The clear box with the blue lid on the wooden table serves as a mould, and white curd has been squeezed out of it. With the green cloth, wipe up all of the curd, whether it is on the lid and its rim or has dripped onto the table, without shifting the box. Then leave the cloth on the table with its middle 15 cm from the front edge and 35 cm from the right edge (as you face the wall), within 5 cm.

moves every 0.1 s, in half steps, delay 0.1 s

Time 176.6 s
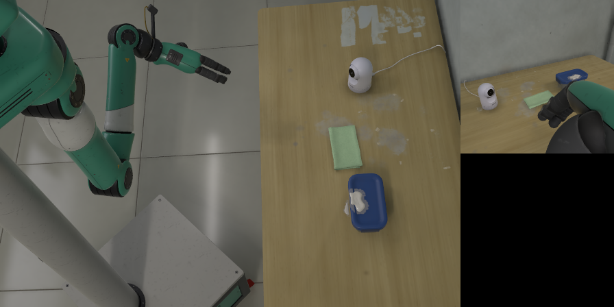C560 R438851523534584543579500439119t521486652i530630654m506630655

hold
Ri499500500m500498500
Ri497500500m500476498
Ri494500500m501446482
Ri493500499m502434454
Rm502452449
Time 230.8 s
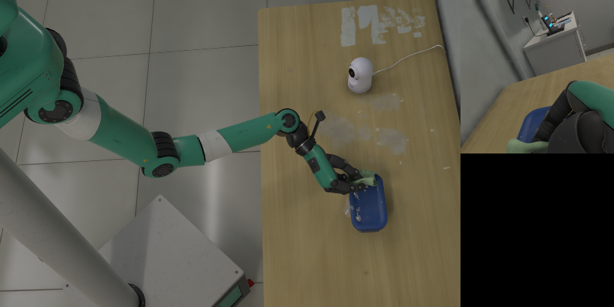C560 R542893440582557494493500400000t523550651i526572654m509556578

R500500485
R498498486
R500498485
R500500485
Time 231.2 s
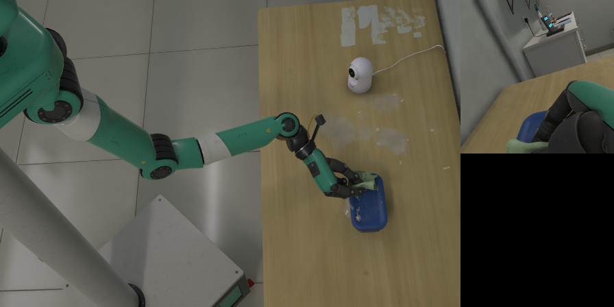C560 R541893437582557494493500400000t523550651i526572654m509556578

R499500484
R499500484
R499500482
R499500482
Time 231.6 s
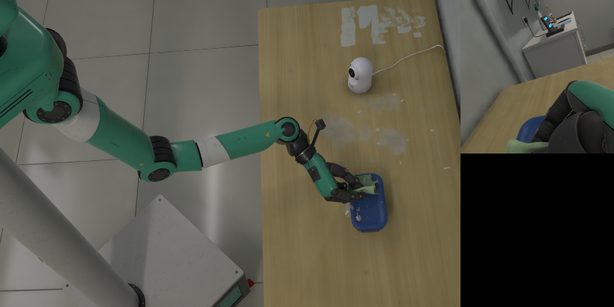C560 R541893433582557494493500400000t523550651i526572654m509556578

R499500482
R501500481
R500498479
R499498482
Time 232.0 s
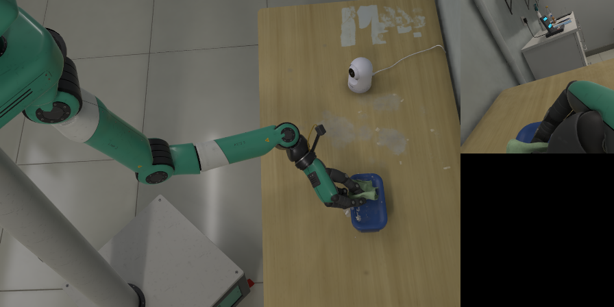C560 R541893429582557494493500400000t523550651i526572654m509556578

R499500482
R501500481
R501500481
R499500484
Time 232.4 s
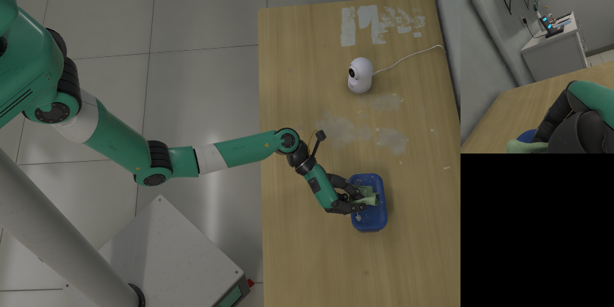C560 R541893425582557494493500400000t523550651i526572654m509556578

R498500486
R500500487
R500500487
R501498489
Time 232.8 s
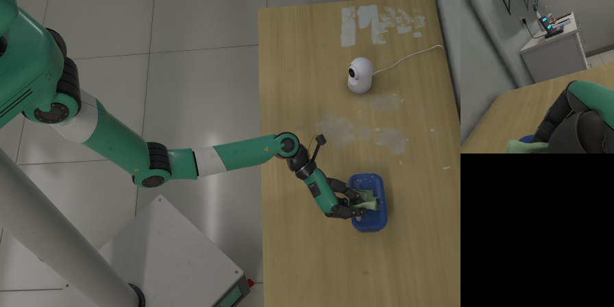C560 R541893422582557494493500400000t523550651i526572654m509556578

R502498491
R502500491
R500500492
R499500490
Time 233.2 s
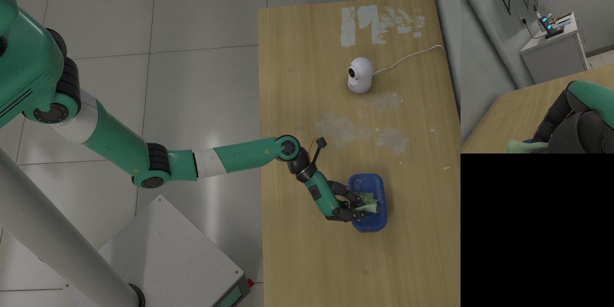C560 R541893420582557494493500400000t523550651i526572654m509556578

R501500489
R502500491
R502498493
R502498493
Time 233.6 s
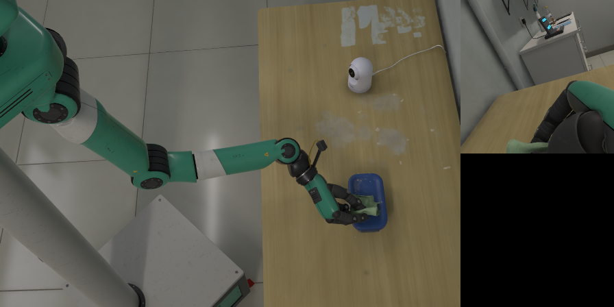C560 R541893418582557494493500400000t523550651i526572654m509556578

R502500491
R500500492
R500500492
R502500491
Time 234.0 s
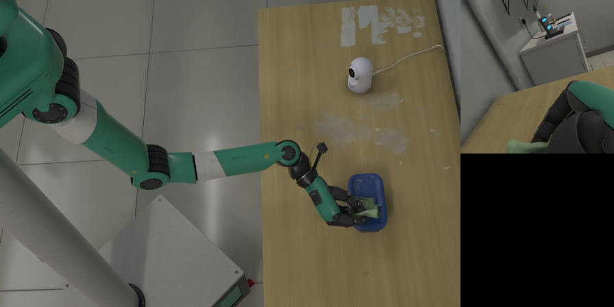C560 R541893416582557494493500400000t523550651i526572654m509556578

R501500489
R500496492
R499478496
R500460500
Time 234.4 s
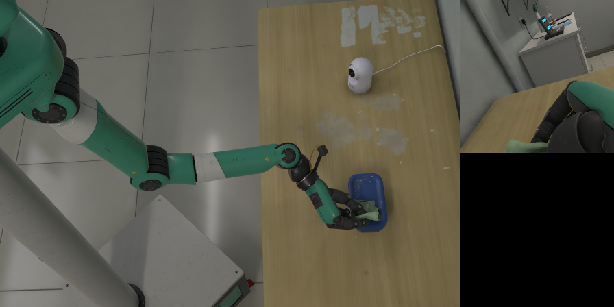C560 R541890415582557494493500400000t523550651i526572654m509556578

R499450504
R498448509
R486460508
R475476506
